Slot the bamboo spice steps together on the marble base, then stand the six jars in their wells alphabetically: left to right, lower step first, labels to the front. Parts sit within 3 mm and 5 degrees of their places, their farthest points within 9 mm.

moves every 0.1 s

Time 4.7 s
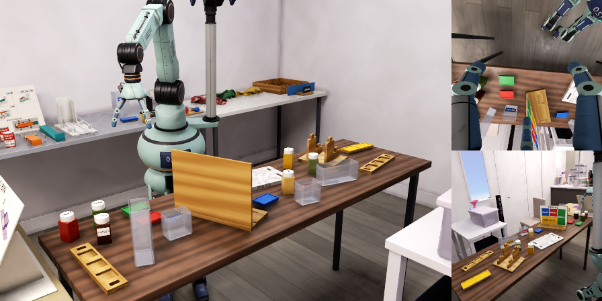C518 R413594627500600500596500527142t500418647i571541647m429541647e429496704

Rt500501500i499500500m501500500
R505501502t500512500i490494500m510494500
R514502506
R526503512500501500500t500511499i491495499m509495499
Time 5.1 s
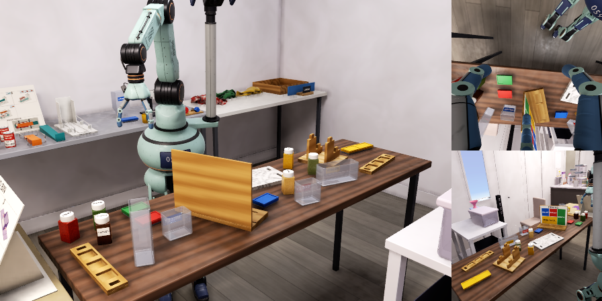C518 R417595629500600500597500526126t500429647i561535647m439535647e430495705

R538505517500502500500t500507499i491495499m509495499
R545506520500504500500t500506500i490495500m510495500
R548507521500506499500t500505500i490494500m510494500
R549507521500507499500t500506500i489494500m511494500
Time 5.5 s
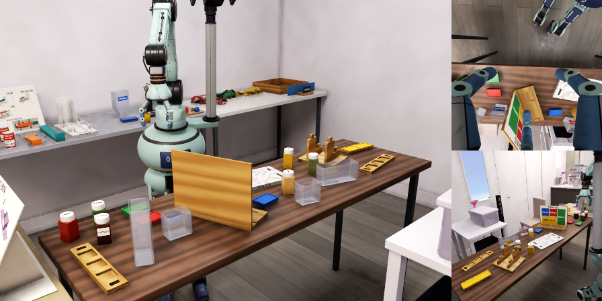C518 R437598638500600500598500519105t500436647i551530647m449530647e433493713

R549507522500508499500t500507500i490494500m510494500
R550507522500508499500t500508500i490494500m510494500
R549508522501508499500t500508500i490494500m510494500
R550508522501508499500t500508500i490494500m510494500
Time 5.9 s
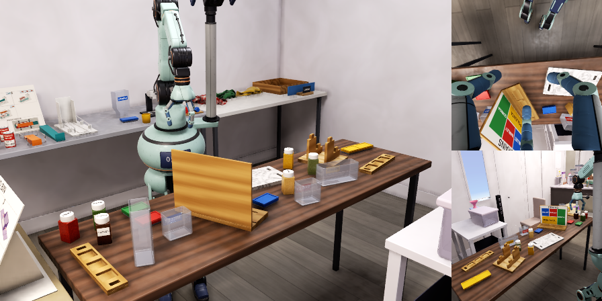C518 R458601648499600500600501507080t500446646i539523647m461523647e433492718

R549507521500508499500t500509500i490494500m510494500
R550507522500508499500t500509500i490494500m510494500
R550507522500508499500t500512500i490494500m510494500
R550508521500508498500t500512500i494497500m506497500
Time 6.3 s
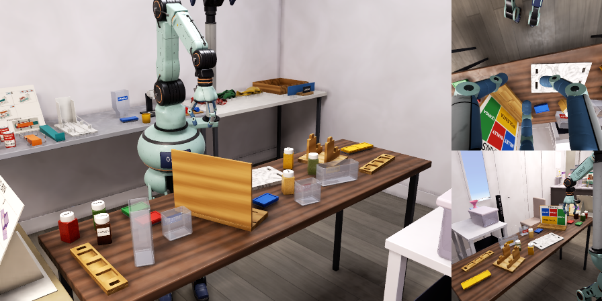C518 R479604658499600499600501495055t500458647i528516647m472516647e435493716

R551508521501508498500t500512500i496497500m504497500
R550507521501508499500t500512500i497498500m503498500
R550508522500508499500t500502499i495497498m505497498
R550508522500508499500t500509497i484491494m516491494
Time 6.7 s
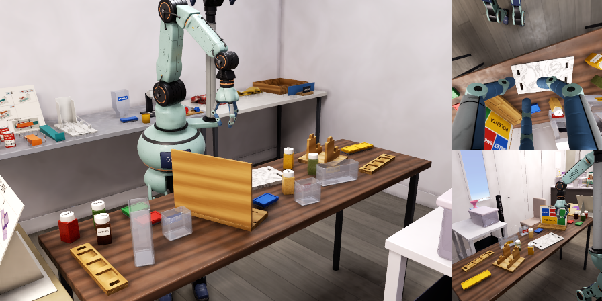C518 R500607668499600499599500483040t500469646i523513646m477513646e442494712

R550508522501508499500t500503499i496498499m504498499
R550507521501508498500t500511497i491495496m509495496
R551507522500508498500t500500502i508505503m492505503
R550508522500508499500i507504503m493504503
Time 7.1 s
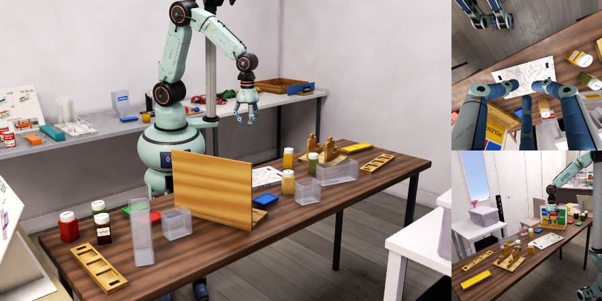C518 R521610679500600499596500472028t500475645i518510644m482510644e454498709

R550508521501508499500
R550508521501508499500
R550508522500508499500
R550508521500508499500
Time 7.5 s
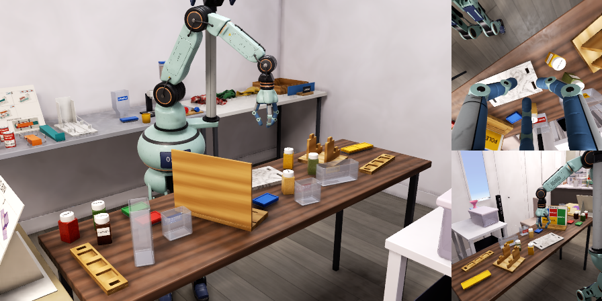C518 R542614689500600499592500460038t500473647i523513647m477513647e470504708

R550508522500508499500
R549508522501508499500
R549508521501508499500
R549508521500508499500
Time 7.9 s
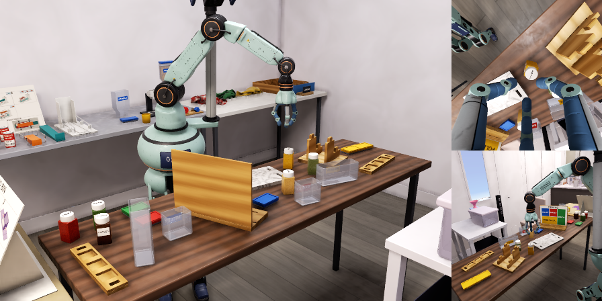C518 R564617699500600500586500449038t500473647i523513647m477513647e486513710

R549508522500508499500
R549509522500507499500
R549510521500507499500
R547511520500506499500
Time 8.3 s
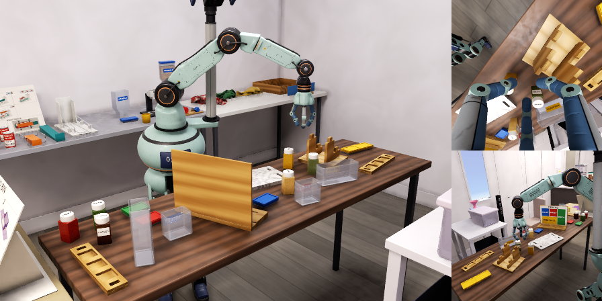C518 R585621709500600500580500440038t500473647i523513647m477513647e501527715

R544513520500504499500
R534513516
R522513509
R512509504
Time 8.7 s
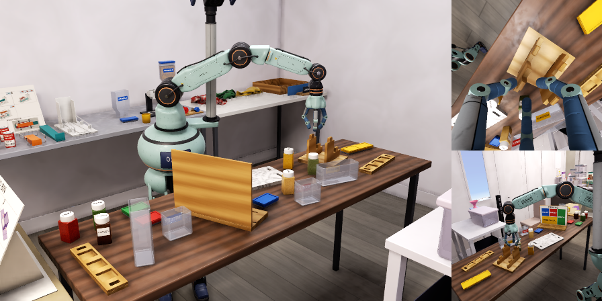C518 R598627715500600500579500438038t500473647i523513647m477513647e513543720

hold
hold
R499501500
R499510500
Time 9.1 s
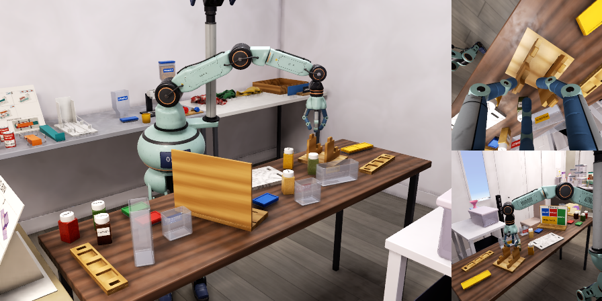C518 R598628715501600500579499438038t500473647i523513647m477513647e513545720

R499519499
R499527499500499500500
R499530500t500505500i496498500m504498500
R500526500t500504499i495497498m505497498
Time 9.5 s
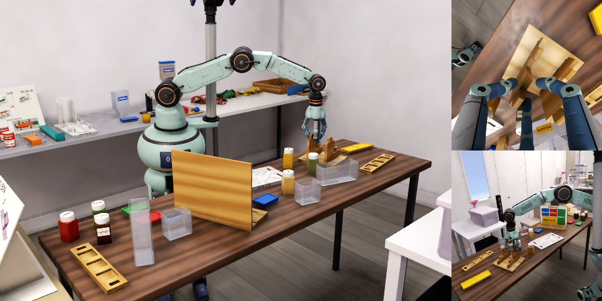C518 R598639715500600500579500439034t500475647i522513647m478513647e515548719

R500518500t500504500i497498500m503498500
R500509500t500505499i494496498m506496498
Rt500499501i501501501m499501501
Rt500500501i501500501m499500501
Rt500504500i498499501m502499501
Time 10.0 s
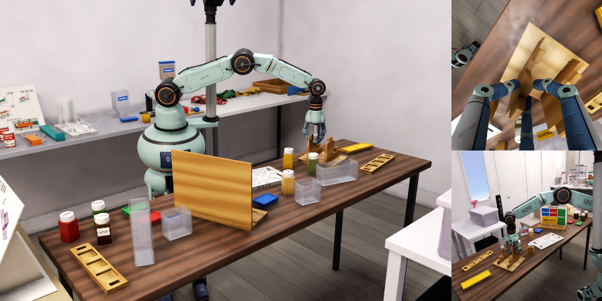C518 R598643715501600500579499439028t500478647i519511646m481511646e516550719

R500500500
Rt500506500i495498500m505498500
Rt500505500i495497500m505497500
Rt500499500i495497500m505497500
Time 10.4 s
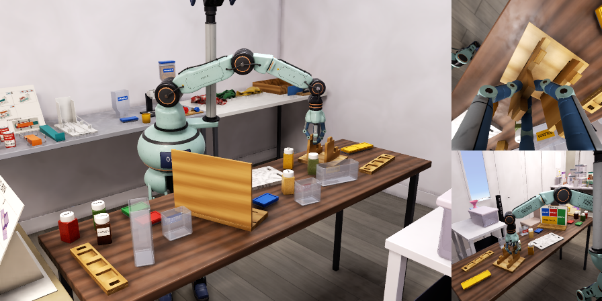C518 R598643715501600500579499439019t500483647i515509647m485509647e516550719

Rt500499500i495497500m500499500
Ri494496499
Ri494496499
Ri494496499
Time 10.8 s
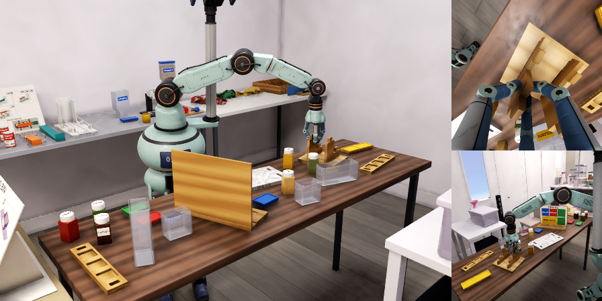C518 R598643715501600500579499439016t500481647i510507647m485508647e516550719

Rt500505498i496497498m505497498
Rt500511495i491493493m512493494
Rt500517492i485489488m518490489
Rt500517492i485488488m516490490
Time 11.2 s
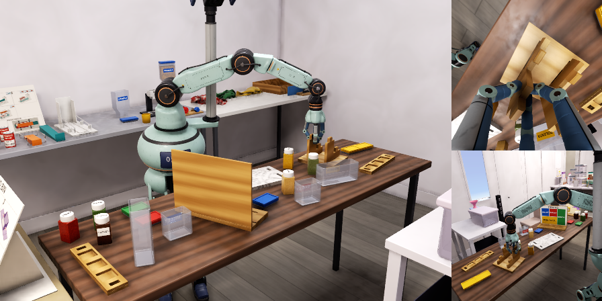C518 R598643715501600500579499439007t500483647i505506645m492506644e516550719

Rt500517492m511491493
Ri488487491m509491494
Rt500516492m509490493
hold
R500498500i489486490
R500492500
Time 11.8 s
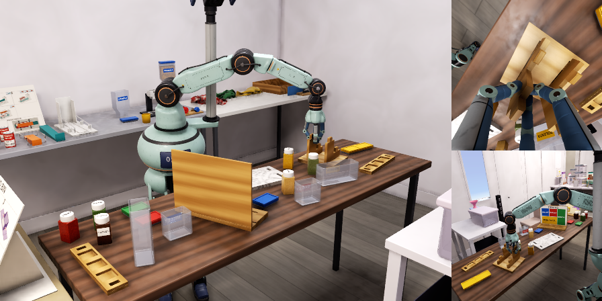C518 R598643715501600500579499439006t500483647i505506645m493506644e516550719

R499483500i490486490m508489493
R497472498
R493463495500498500500
R484459487500494501500i491485491m508490494
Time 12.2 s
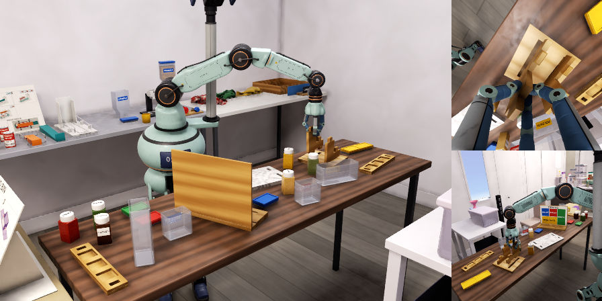C518 R596631714501600500580499440006t500483647i505505645m492505644e513544719

R474461479500490501500
R466469472500487501500
R460477469500485501500
R458486467500485502500t500518491i492485491m506490494
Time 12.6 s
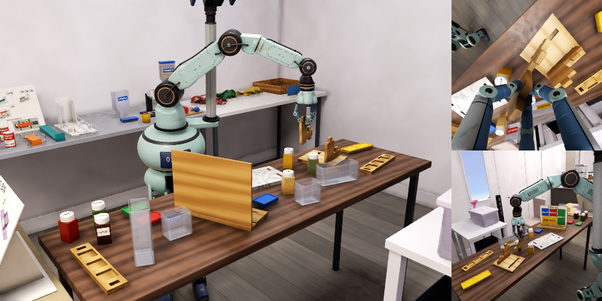C518 R583618702500600500590500456006t500483647i505505645m493505644e501527713

R458491466500485502500
R457495465499485502500
R456497466499486502500
R456499465500485501500i493484491m505490495
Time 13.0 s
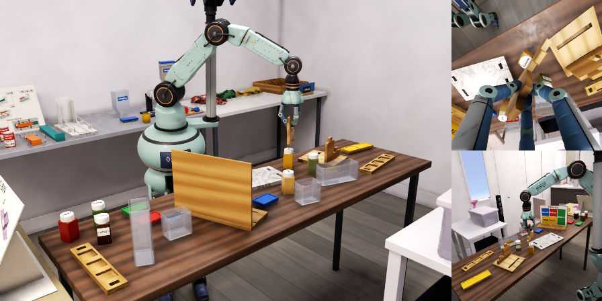C518 R564615687499600499597501477006t500483647i505505645m493505644e488516706

R456499465500485501500
R456500465500485502500
R456500465500485502500
R456500465499485502500t500518490i494484492m504490496
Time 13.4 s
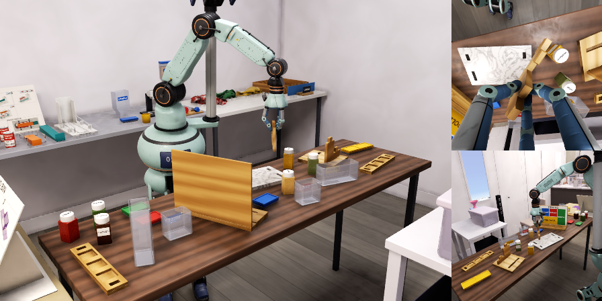C518 R545615671498600499600502500006t500482647i505505645m492505644e476510701

R456499466499485502500
R457500466500486502500
R456501465500486502500
R456505465500485502500t500519490i494485492m503490496
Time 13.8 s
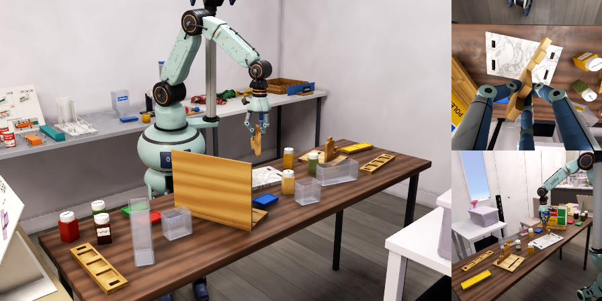C518 R526615655497600498598504522006t500482647i505504645m492504644e467507697

R458509466500485502500
R460516468500485502500
R462524470500486502500
R470533476499489501500
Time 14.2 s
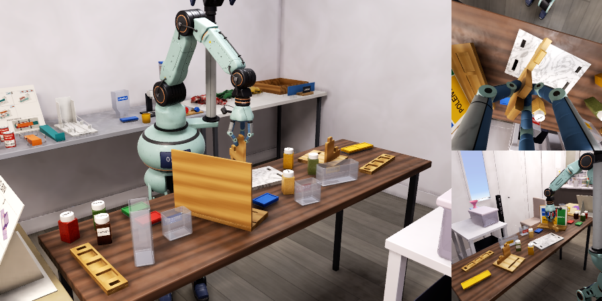C518 R509622641495600498590505543006t500482647i505504645m492504644e462508690

R478538483499492501500
R488534491
R496524497500498500500
R500512500
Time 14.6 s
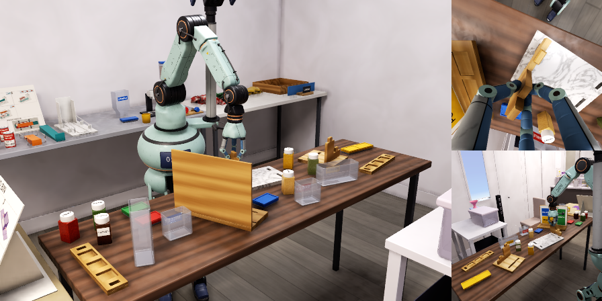C518 R503636636495600498587506550006t500482647i505504645m492504644e464513683

hold
R500500500
Rt501520489m502489496
hold
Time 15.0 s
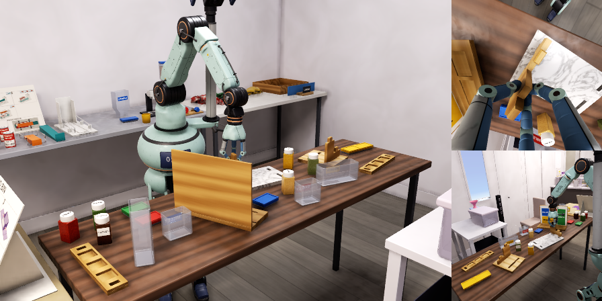C518 R503637636495600498586506550006t500482647i505504645m492504644e465513683

R500502500
R500504501499499499500
R500504501
R500504500500499499500
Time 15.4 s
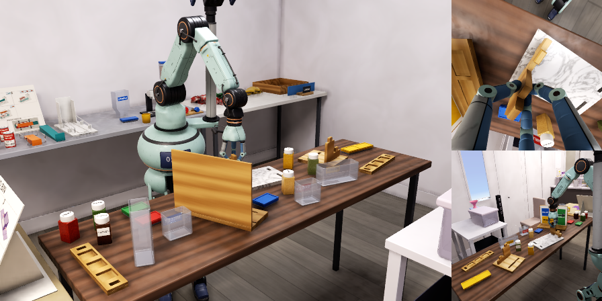C518 R503639636496600497586505551006t500482647i505504645m492504644e465514683

R500505500500499499500
R500505500
R500505500
R500506500
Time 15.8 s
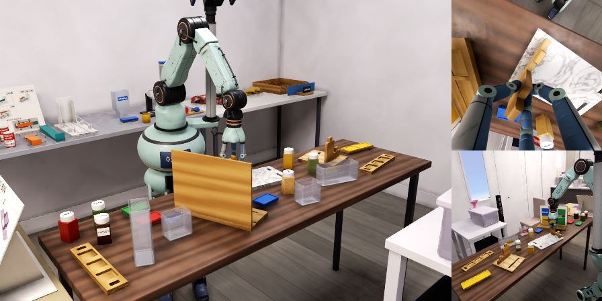C518 R503640636497600496586504551006t500482646i505504645m492504644e465514682

R500508500
R500510500
R500512500t500517493i486490490m513493491
R500513500
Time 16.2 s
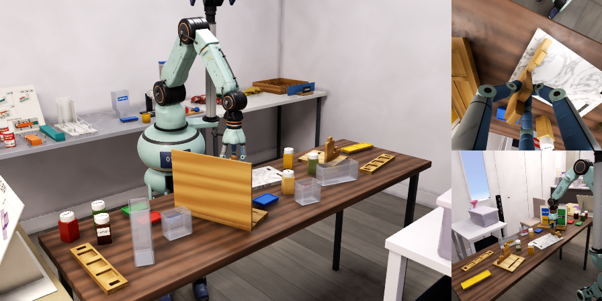C518 R503642636497600496586505551006t500483646i504505644m493505643e466515681

R500512500
R499510500
hold
hold
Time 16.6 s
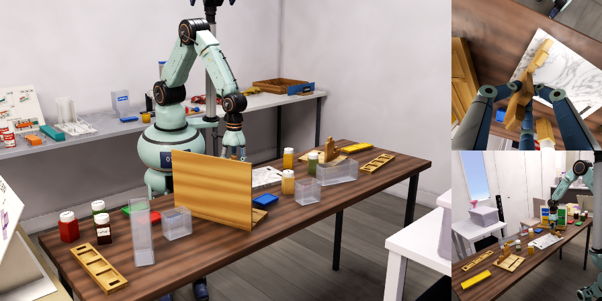C518 R503644636497600496586505551006t500483646i504506644m493506643e466516681

R500506500
hold
R500505500
R500500500
R500494500
R500494500t500516492i487489490
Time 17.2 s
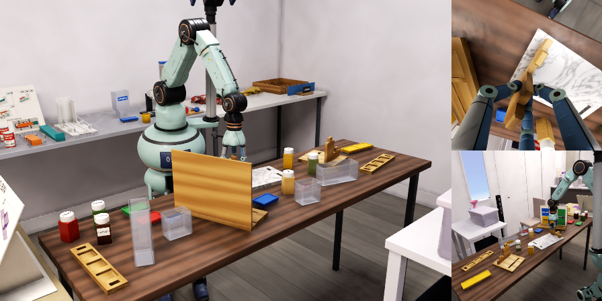C518 R503643636497600497586505551006t500483647i504506644m493506643e466515681

hold
hold
hold
R500499500501499500500
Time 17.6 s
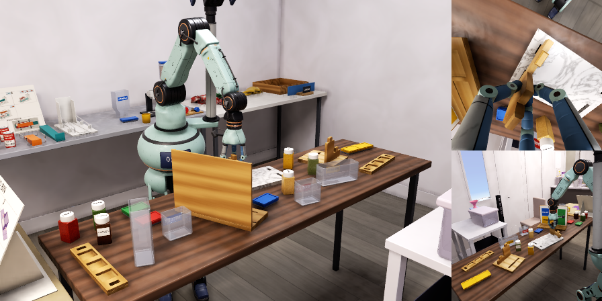C518 R503642636497600497586504551006t500483647i504506644m493506643e466515681

R501501499503498502500
R502503498504498504500
R502504498503498503500
R501504499
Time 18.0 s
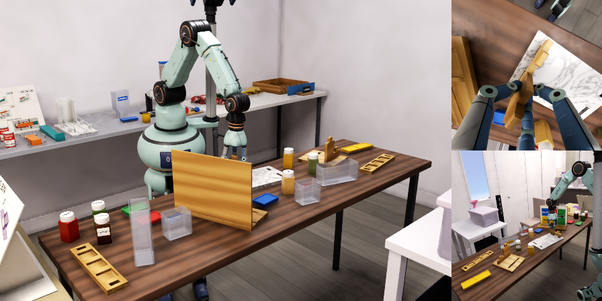C518 R503643636493600501584505554006t500483647i504506644m493506643e467517679

R499505500
R499505500
R500505500
R500507501
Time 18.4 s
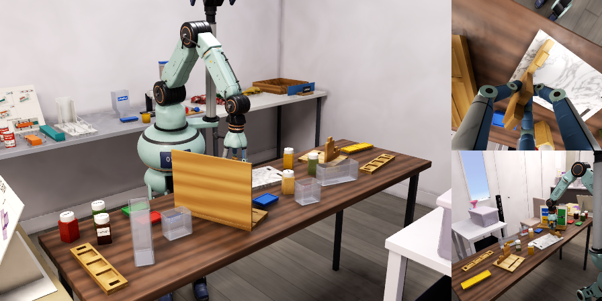C518 R503645635493600501584505554006t500483647i504506644m493506643e468518678

R500507501
R500507500
R499508501
R499508501
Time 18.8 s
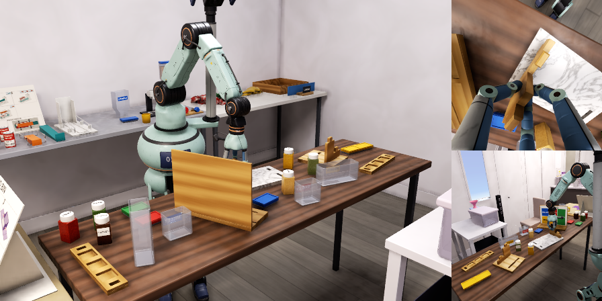C518 R504646635493600501584505554006t500483647i503506644m493506643e469519678

hold
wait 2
R500502500t500508496i493494495m507495496
R500500500t500499500i499500500m501500500
R500500500t500498500i502501500m498501500
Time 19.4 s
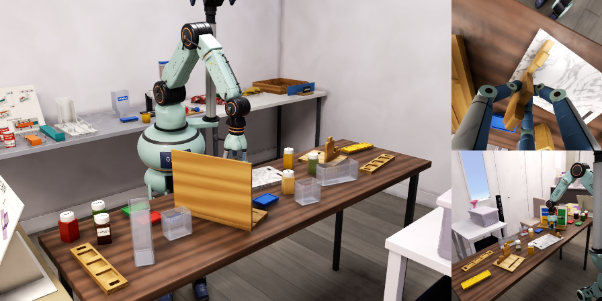C518 R503647635493600501584505554007t500482647i504506644m492506644e469519678

Rt500496500i503502500m496502500
Rt500491500i513506501m491505501
Rt500490500i515506502m490505502
Rt500496500i514505502m491504502
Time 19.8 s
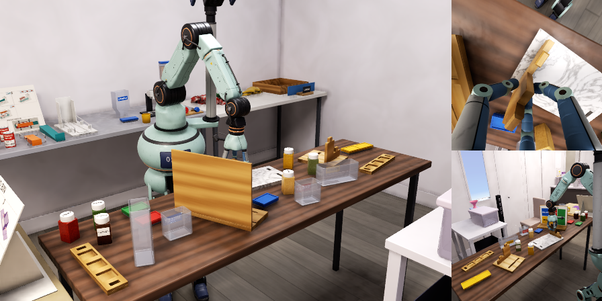C518 R503647635493600501584505554025t500474647i513511645m485510645e469519678

Ri508502501m494502502
R500498500m496501501
R500491500i502500500
R500481500
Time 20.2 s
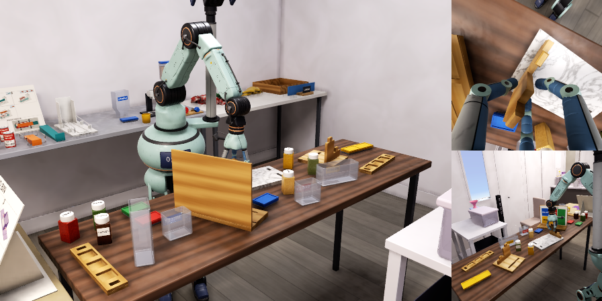C518 R503645635493600501584505554034t500474647i521513646m479512646e468519678

R500469501
R502462501500501500500t500499500i502501500m498501500
R513464503500507500500
R526470505500514500500
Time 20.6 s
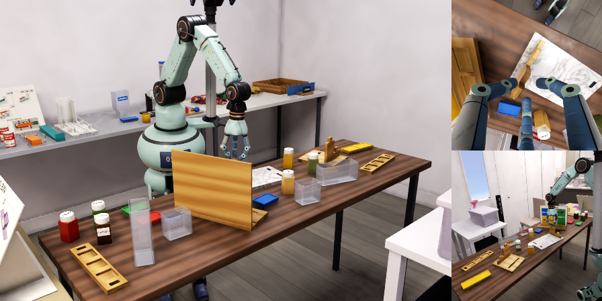C518 R506630636494600501586505550037t500473647i523514646m478513647e464512684

R538478507499523500500
R545486508499531500500
R548491509499535499500
R549493510498536499500
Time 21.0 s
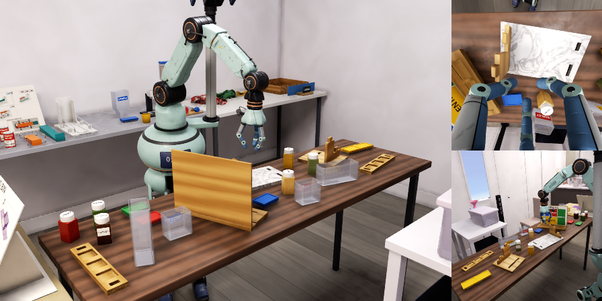C518 R524623640494600502599506510038t500473647i523514646m477513647e472515686

R549495510498535499500
R549497509499535498500
R550499509499536498500
R549499510498536498500
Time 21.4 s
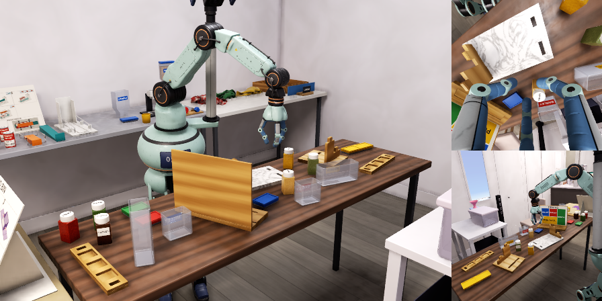C518 R546621645496600502590505458038t500473647i524514646m477513647e483522687

R549500510498536498500
R548501509498534497500
R548503509498531497500
R545505509498526498500
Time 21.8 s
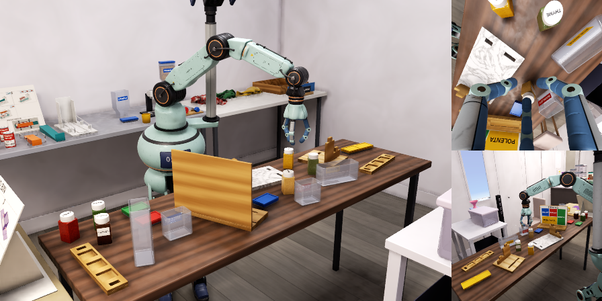C518 R567621649499600500558501419038t500473647i524514646m477513647e495533689

R534508507499516498500
R521509504
R510505502
hold
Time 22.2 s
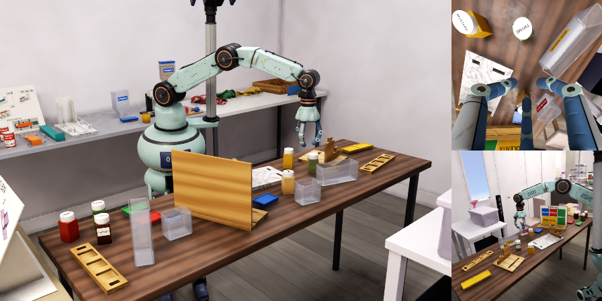C518 R577624652500600500546499411038t500473647i524514646m477513647e501542690

hold
hold
B502501504
B506503515
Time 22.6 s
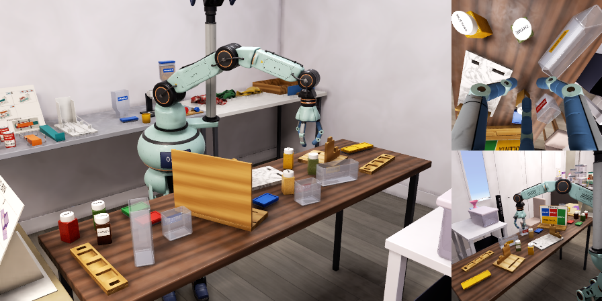C518 R578624652501600499547499412038t500473647i524514646m477513647e502542690

R500501499 B512505530
B519508546
B524511557
B527513566
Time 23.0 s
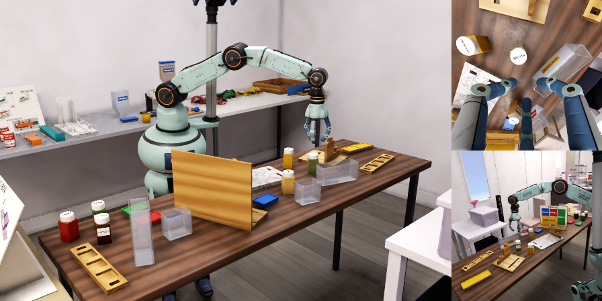C518 R591624665501600500557499418038t500473647i524514646m477513647e511542693

B528514569
B527514568
B525513562
B522511555
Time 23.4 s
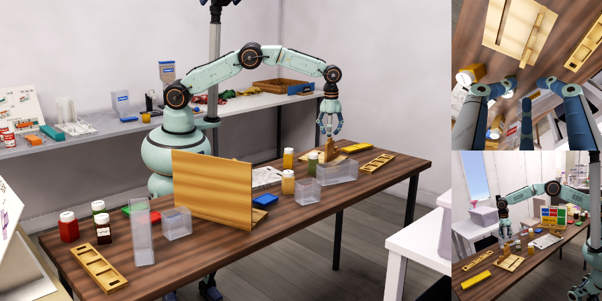C518 R610625689501600500573499432038t500473647i524514646m477513647e525542700

B517508542
B511504526
B504502511
hold
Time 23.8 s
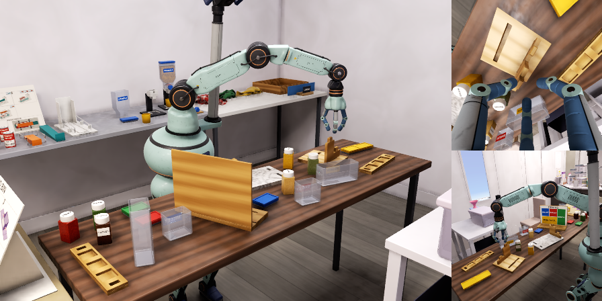C518 R616625701501600500579499438038t500473647i524514646m477513647e531542704

hold
hold
hold
R500507499
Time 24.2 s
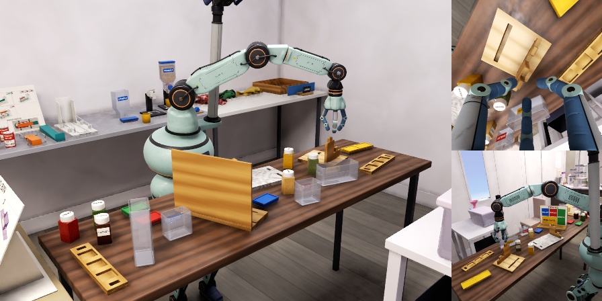C518 R616624701501600500579499438038t500473647i524514646m477513647e531542704

R499515500
R499523500500499501500
R500526499
R500527499501500500500
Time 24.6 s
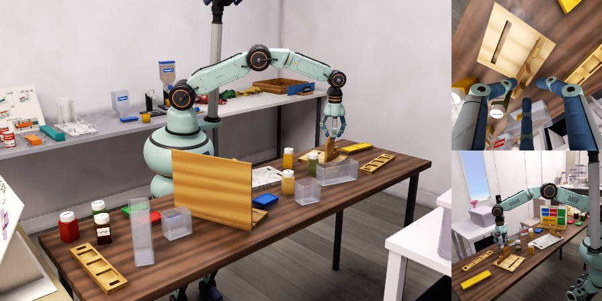C518 R615633701500600500579500439038t500473647i524514646m477513647e533546704

R500525500t500504500i496498500m504498500
R500520500500500500500
R500514501t500502500i499499500m501499500
R500507500t500505498i495497498m505497498
